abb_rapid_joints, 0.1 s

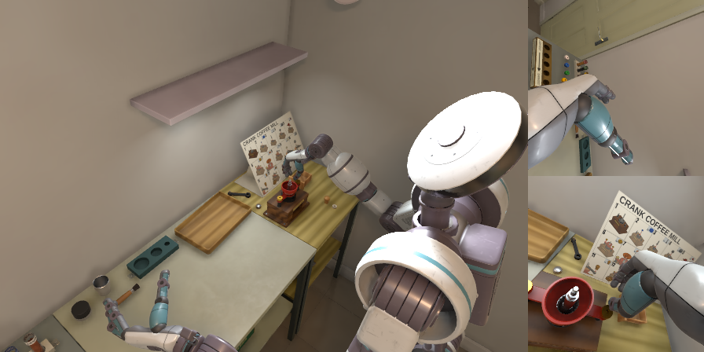R joints 33 28 1 106 22 -87 14, 706 -402 939, 0 0 -100, 99 -16 0, 23, tips 23 41 151, 34 85 155, 9 85 154. L joints 15 20 48 134 49 -66 97, 541 543 1251, 88 -47 11, -47 -80 36, 119, tips 21 14 152, 30 -130 154, 6 -130 154. Torso joints 530. Base. Camera 38 754 2001, 46 -63 -63, -79 -62 4
T_ROB_R: MoveAbsJ [33.3,28.1,1.2,105.8,21.6,-86.6,14.3], vmax, fine, tool0;
T_ROB_R: g_MoveTo 23.3;
T_ROB_R: Set_thumb [22.6,41.1,151.5];
T_ROB_R: Set_index [33.7,84.7,154.7];
T_ROB_R: Set_middle [9.4,85.1,154.3];
T_ROB_L: MoveAbsJ [15.2,19.9,48.0,133.6,49.1,-66.3,97.1], vmax, fine, tool0;
T_ROB_L: g_MoveTo 119.0;
T_ROB_L: Set_thumb [21.4,13.5,151.9];
T_ROB_L: Set_index [29.9,-129.6,153.6];
T_ROB_L: Set_middle [5.8,-130.1,154.5];
Set_torso [529.8];
Set_base [0.0,0.0,0.0];

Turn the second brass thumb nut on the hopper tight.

T_ROB_R: MoveAbsJ [31.7,28.8,2.4,107.1,22.6,-86.5,13.9], vmax, fine, tool0;
T_ROB_R: g_MoveTo 32.3;
T_ROB_R: Set_thumb [18.6,31.1,152.5];
T_ROB_R: Set_index [33.7,85.0,154.7];
T_ROB_R: Set_middle [9.4,85.2,154.2];
T_ROB_L: MoveAbsJ [15.3,19.9,48.1,133.6,49.2,-66.3,97.1], vmax, fine, tool0;
Set_base [-0.1,0.0,0.0];
